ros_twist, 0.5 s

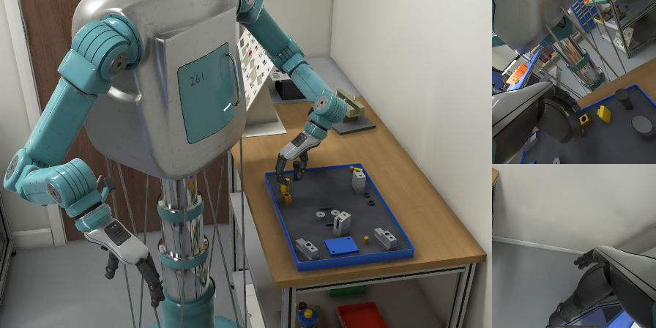R 287 -482 1093, 0 0 -100, 100 0 0, 96, tips 15 -12 123, 21 106 124, 4 106 125. L 236 204 940, 1 1 -100, 49 87 1, 31, tips 15 -24 124, 24 -69 125, 7 -70 126. Base. Camera 949 -1106 1888, -47 71 -52, 84 55 -1

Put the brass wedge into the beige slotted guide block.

right_twist: {linear: {x: 0.000, y: 0.000, z: 0.000}, angular: {x: 0.00, y: 0.00, z: 0.00}}
right_gripper: {position: 0.096}
right_thumb: {thumb_x: 0.000, thumb_y: 0.000, thumb_z: 0.000}
right_index: {index_x: 0.000, index_y: 0.000, index_z: 0.000}
right_middle: {middle_x: 0.000, middle_y: 0.000, middle_z: 0.000}
left_twist: {linear: {x: -0.008, y: -0.029, z: -0.025}, angular: {x: -0.01, y: 0.01, z: -0.15}}
left_gripper: {position: 0.031}
left_thumb: {thumb_x: 0.000, thumb_y: 0.000, thumb_z: 0.000}
left_index: {index_x: 0.000, index_y: 0.000, index_z: 0.000}
left_middle: {middle_x: 0.000, middle_y: 0.000, middle_z: 0.000}
cmd_vel: {linear: {x: 0.000, y: 0.000}, angular: {z: 0.000}}
